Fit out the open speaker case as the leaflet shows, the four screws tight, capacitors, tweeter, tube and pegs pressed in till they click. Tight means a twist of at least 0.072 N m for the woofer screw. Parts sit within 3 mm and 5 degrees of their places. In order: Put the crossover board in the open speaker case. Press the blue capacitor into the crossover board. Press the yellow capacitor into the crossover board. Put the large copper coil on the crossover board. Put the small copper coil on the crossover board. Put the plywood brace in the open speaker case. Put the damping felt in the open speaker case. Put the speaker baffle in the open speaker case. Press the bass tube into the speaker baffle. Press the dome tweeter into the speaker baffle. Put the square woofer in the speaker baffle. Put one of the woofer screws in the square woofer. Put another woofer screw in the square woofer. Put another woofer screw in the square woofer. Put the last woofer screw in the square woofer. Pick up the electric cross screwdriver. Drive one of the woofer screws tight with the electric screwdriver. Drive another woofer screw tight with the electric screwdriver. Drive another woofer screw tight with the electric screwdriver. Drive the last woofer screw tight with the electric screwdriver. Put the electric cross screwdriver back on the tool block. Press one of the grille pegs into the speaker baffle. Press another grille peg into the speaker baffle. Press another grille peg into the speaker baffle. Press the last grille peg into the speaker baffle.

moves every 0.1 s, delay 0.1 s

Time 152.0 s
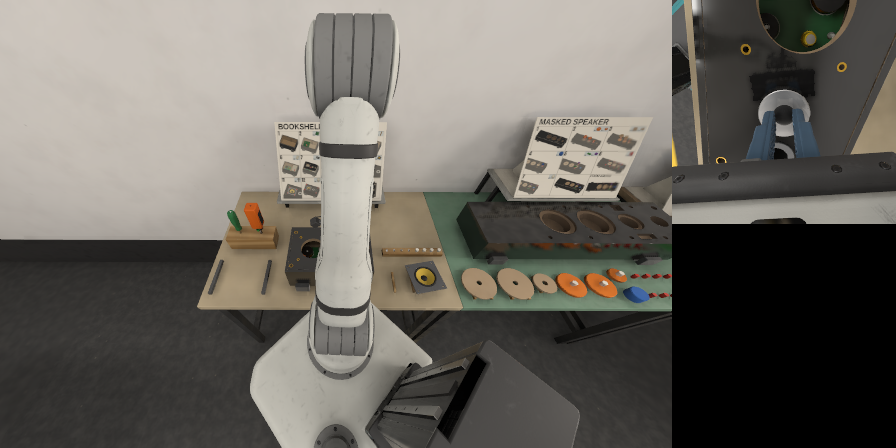C551 R506666358500600500475500597026e505521323 E455551

R500500500500500500537
hold
hold
hold
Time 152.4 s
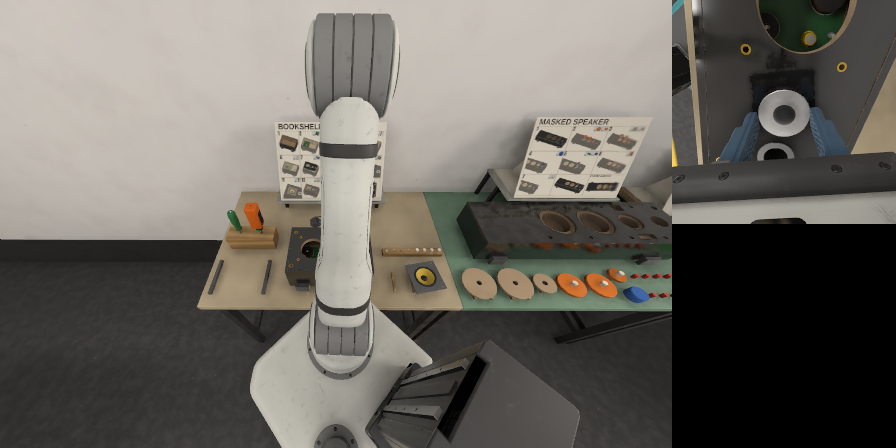C551 R506666358500600500475500597062e505521323 E455551

hold
hold
R500501500
R500505500
R500509500
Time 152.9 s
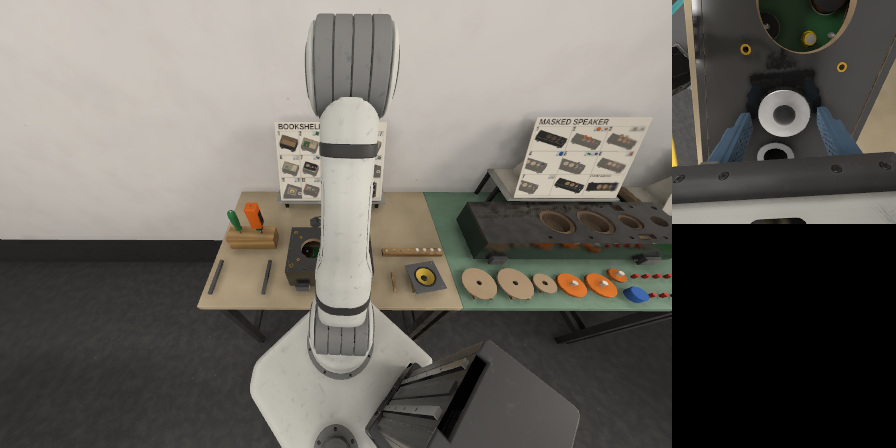C551 R506667358500600500475500597068e505521324 E455551

R500508500
hold
hold
R500500500500500500460
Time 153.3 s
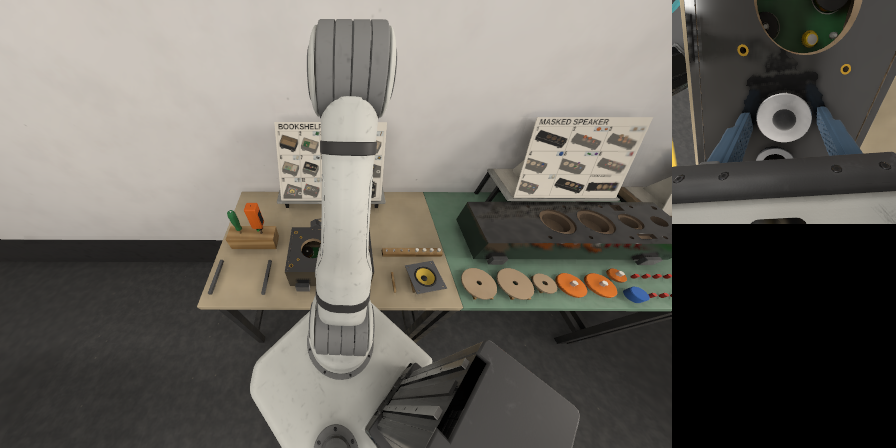C551 R506669358500600500475500597068e505523326 E455551

R500500500500500500460
R500500500500500500460
R500500500500500500460
R500500500500500500490
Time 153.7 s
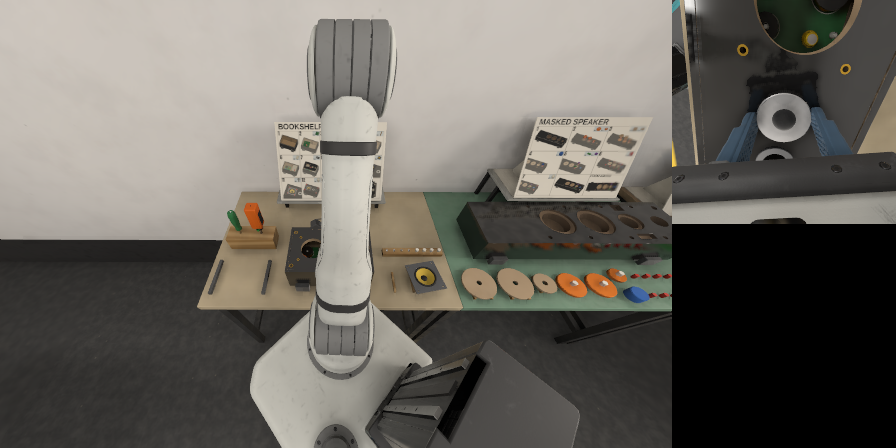C551 R506669358500600500475500597056e505523326 E455551

R500500500500500500490
R500500500500500500490
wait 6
R500501500
hold
hold
R500499501
R500497501
hold
hold
hold
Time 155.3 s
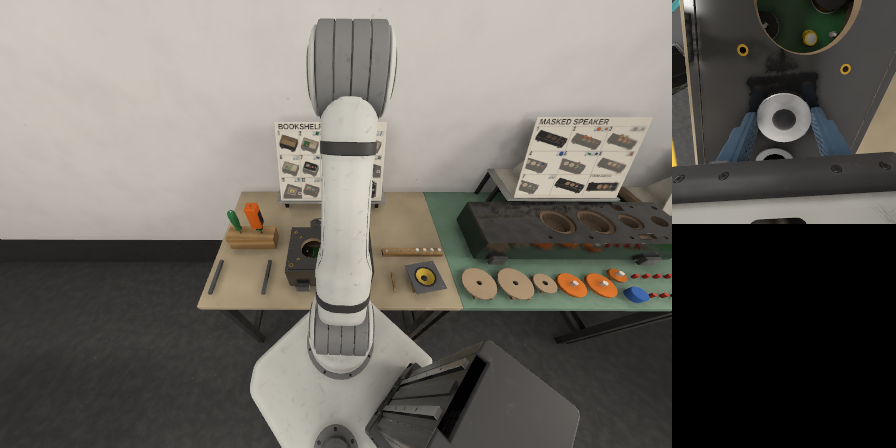C551 R506669358500600500475500597056e505522326 E455551

R499500500
R499502499500500501512
R500502499
hold
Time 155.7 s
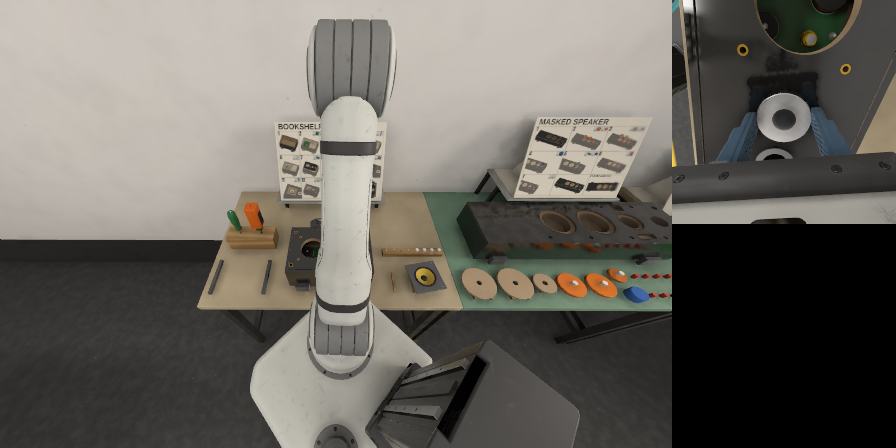C551 R506669358500600500475500597060e505523326 E455551

hold
hold
hold
R500492499
R500483499
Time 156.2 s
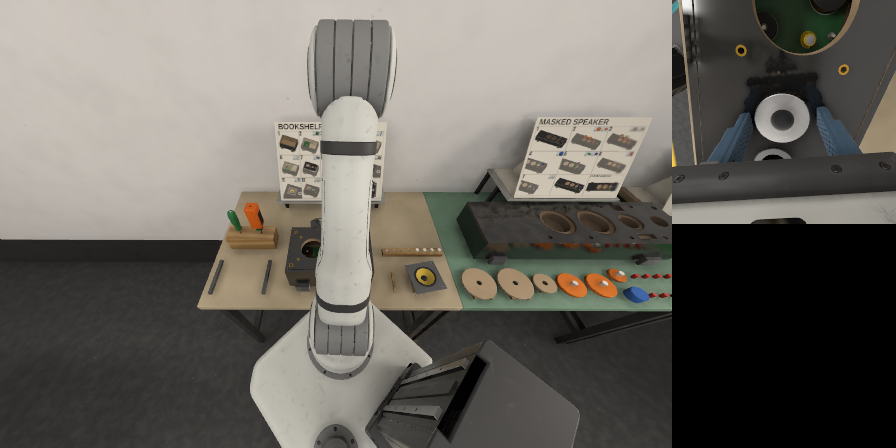C551 R506669358500600500476500597068e505522325 E455551

R500476499
R500478499
R501486500
hold
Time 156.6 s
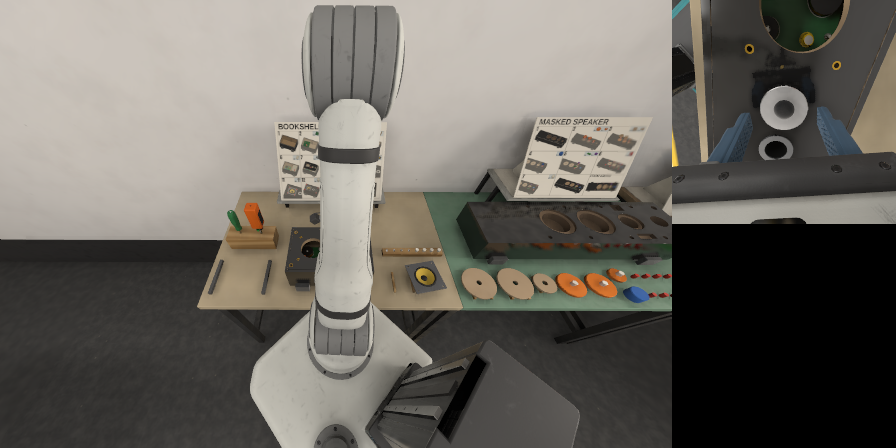C551 R506661358500600500475500597068e504518316 E455551

R500499500
hold
hold
hold
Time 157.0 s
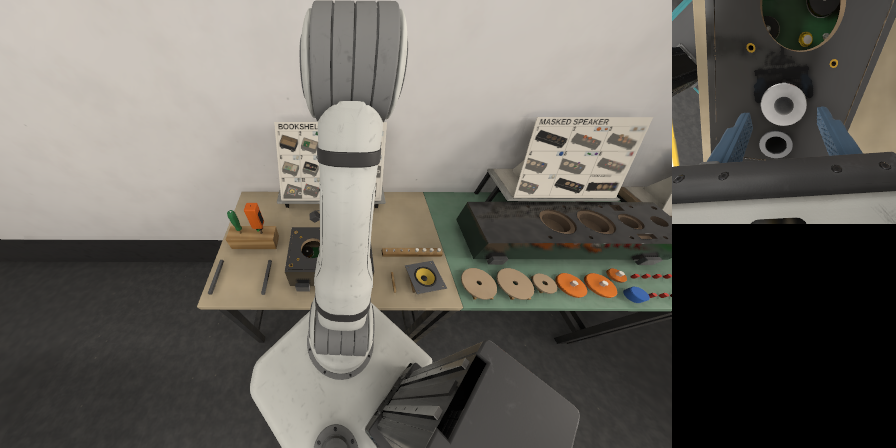C551 R506660358500600500475500597068e504518316 E455551

hold
B496500496
B490500490
B482500481
B475501470
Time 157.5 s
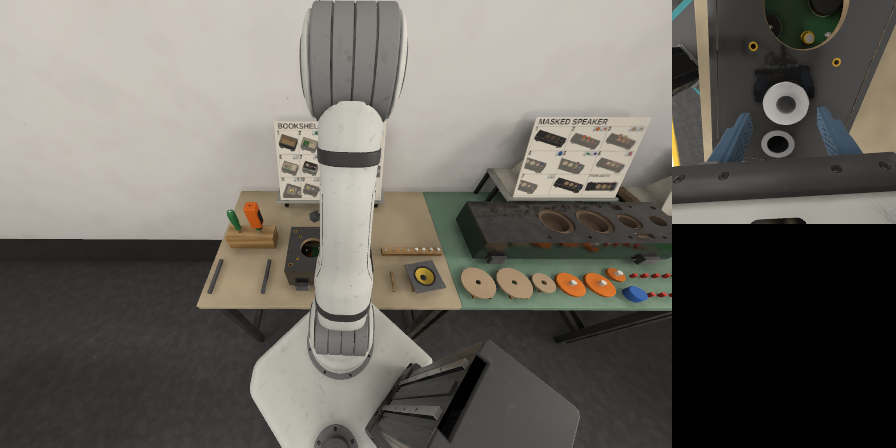C551 R506660358500600500475500597068e506518315 E455551

R501500500 B467501460
R501500500 B461501450
B455502442
B450502434
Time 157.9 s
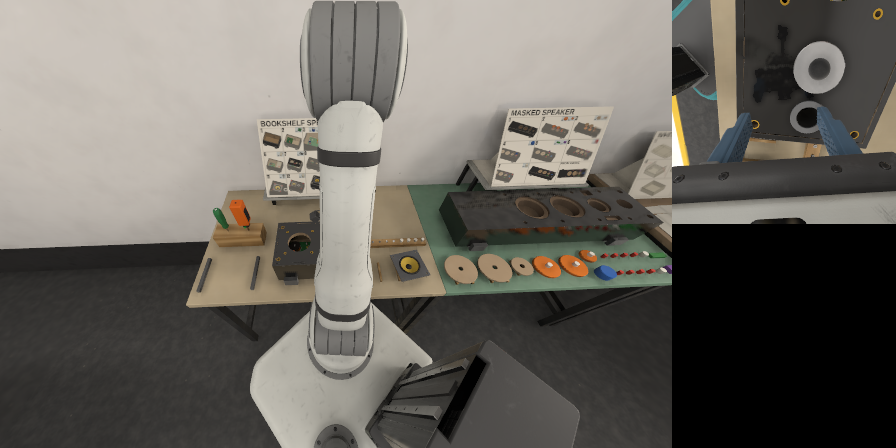C551 R506660358500600500475500597068e507518314 E455551

R501500500 B446503427
B443504423
B441505418
B441506417
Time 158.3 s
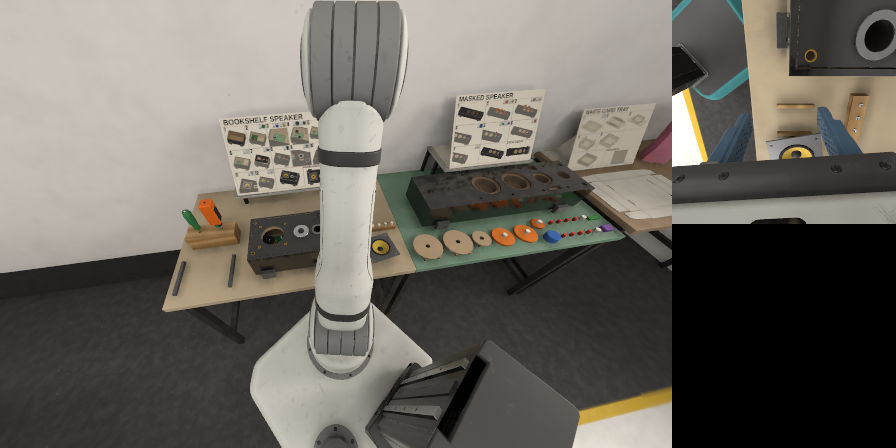C551 R506660358500600500475500597068e508518314 E455551

B441506417
B443507420
B446508424
B449509431
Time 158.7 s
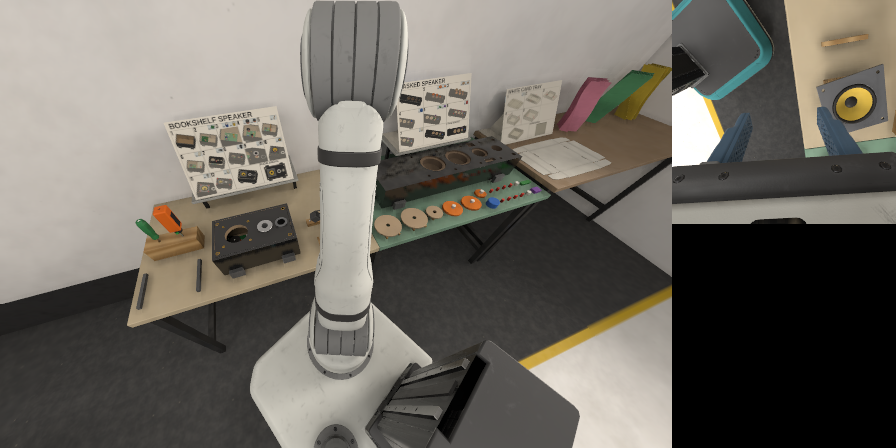C551 R506660358499600500475500597068e507518314 E455551

B453509441
B459509450
B466509463
B471510477
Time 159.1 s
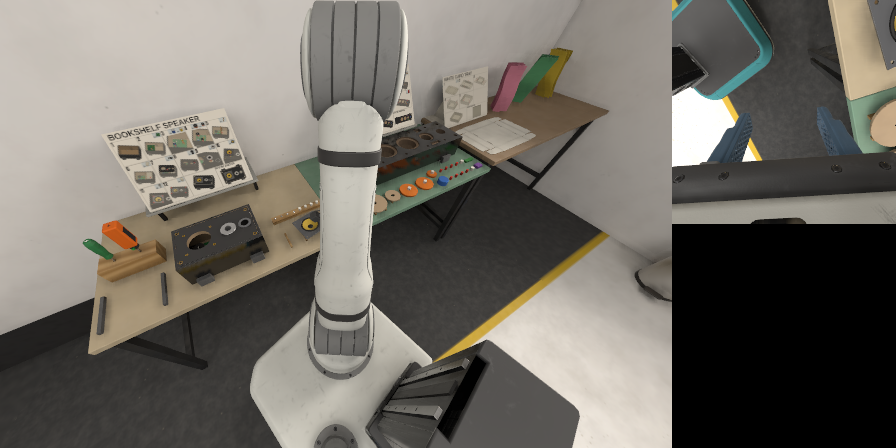C551 R506660358499600500475500597068e506518314 E455551

R499499499 B479510487
R498500501 B487510497
hold
hold
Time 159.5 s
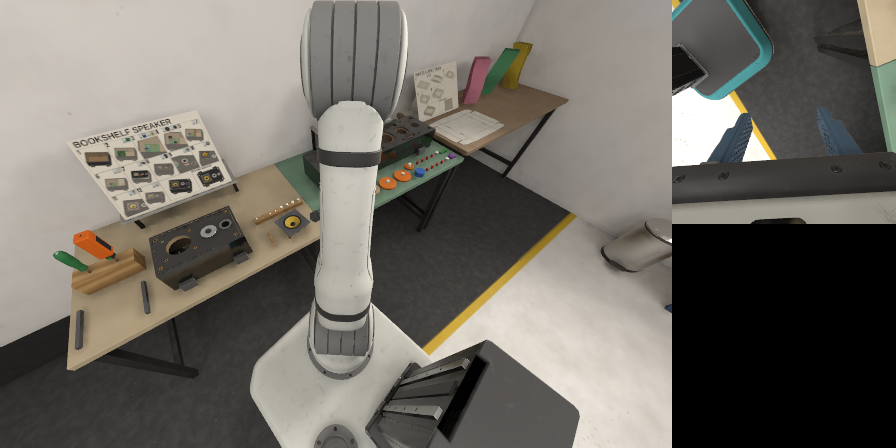C551 R506660358499600500475500597068e504518316 E455551

hold
hold
hold
hold
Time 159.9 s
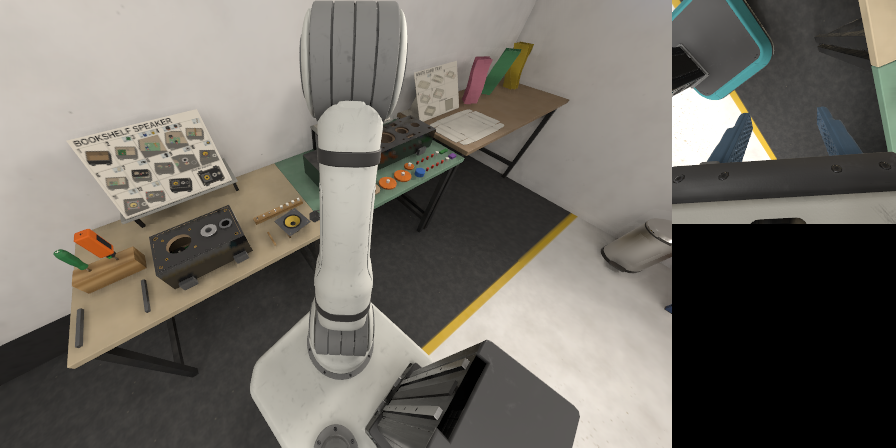C551 R506660358500600500475500597068e504518316 E455551

B500500500
E510499
E534495
E569490
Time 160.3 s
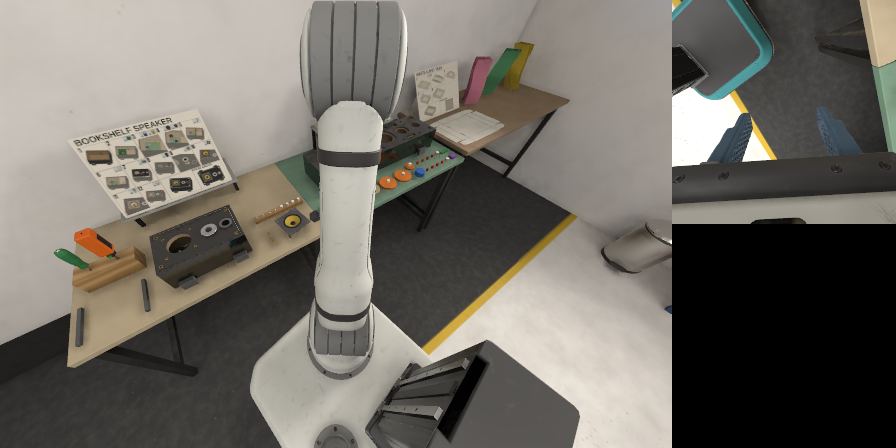C551 R507660358499600500477500597068e505518316 E456551

E603485
E627481
E633480
E622482
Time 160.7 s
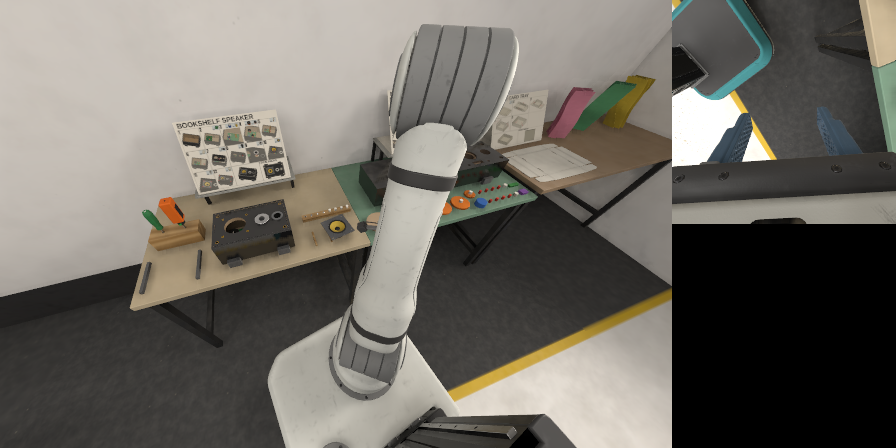C547 R557661344500600500516500599068e538519306 E479548

E594486
E557492
hold
hold
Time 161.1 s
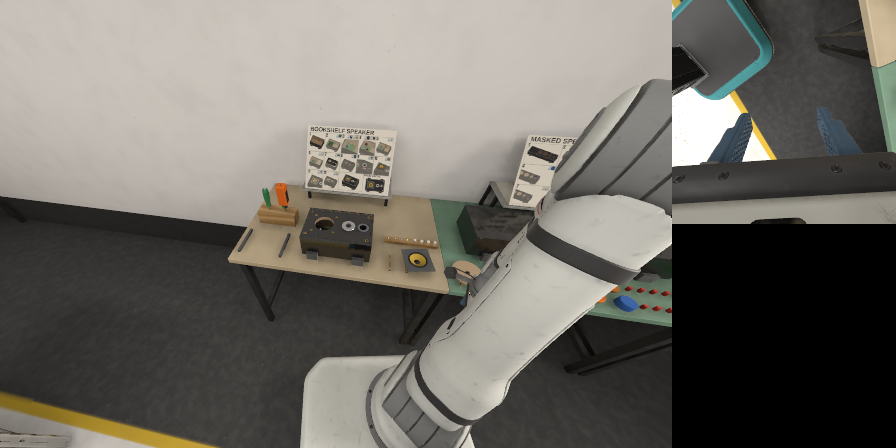C544 R595662314500600500552500585068e564520285 E501544

hold
hold
hold
hold
R500498500497494500500
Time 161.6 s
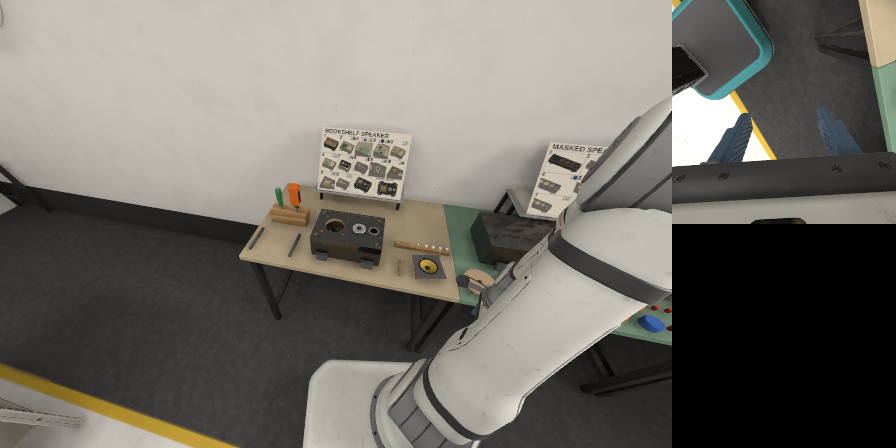C544 R597662312500600500554500584068e565520284 E502544

R500497501495488499500
R500497504493484499500
R500497506491483498460
R501497508491482498460
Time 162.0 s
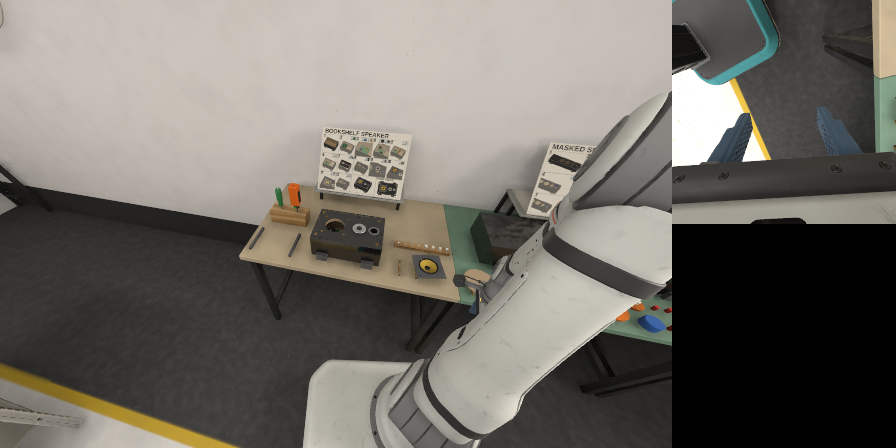C544 R597661313502600491536507593068e564521287 E502544

R501498510491482497460
R500499511491482497465
R500499512491482497500
R500500513491482497500
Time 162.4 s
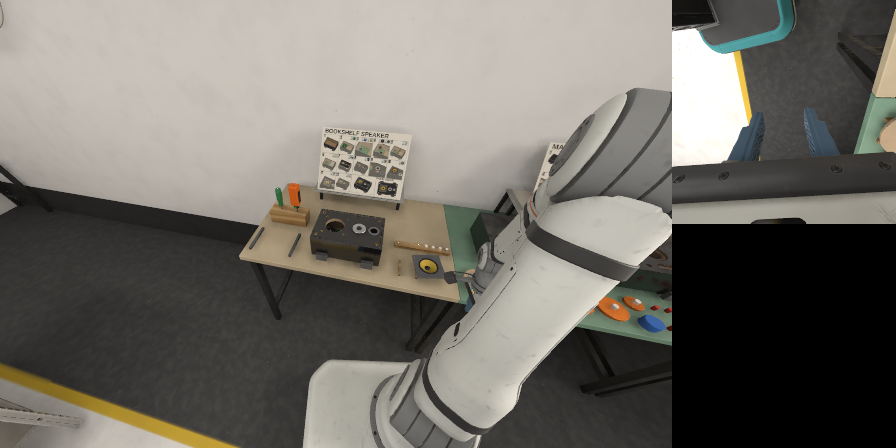C544 R597661318509598480512519598032e563522292 E502544

R501500514491483496500
R500500515491483495500
R499500516491483494500
R499501516491482494500
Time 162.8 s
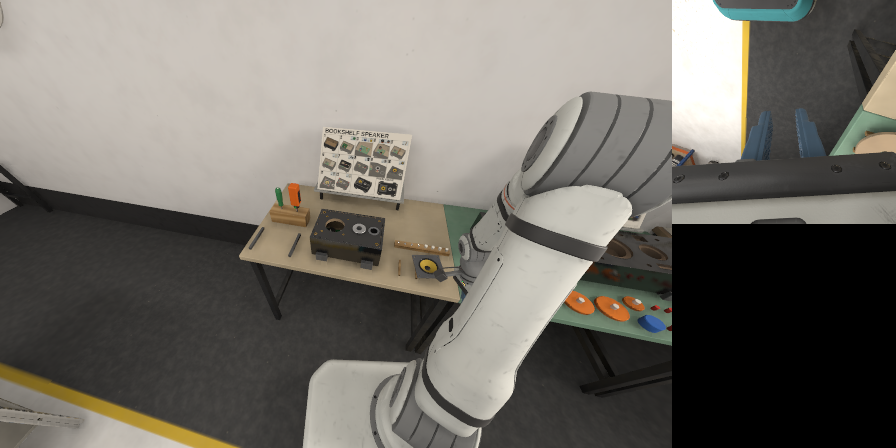C544 R597661323522593472490531595024e561525300 E502544

R499501516491483494500
R499501516491483494500
R498501516491483494500
R498502517492483493500
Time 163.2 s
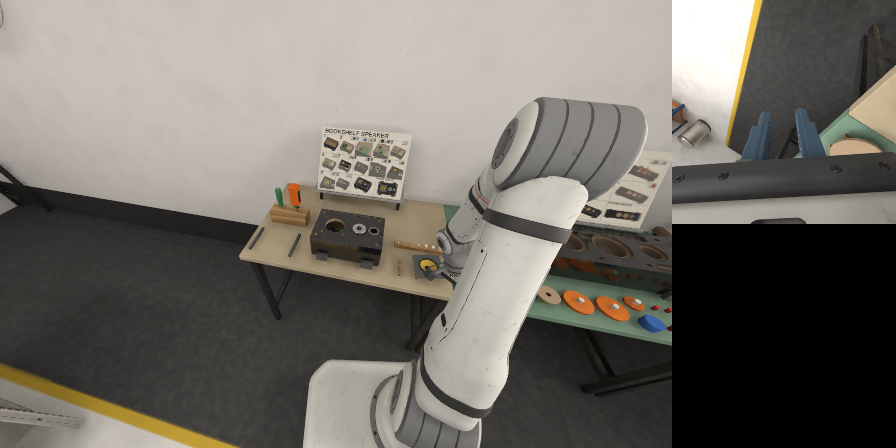C544 R597661330537587467471544585024e558528308 E502544

R498502517492483493500
R497502517492483492500
R496502517492483492500
R496503517492483492500
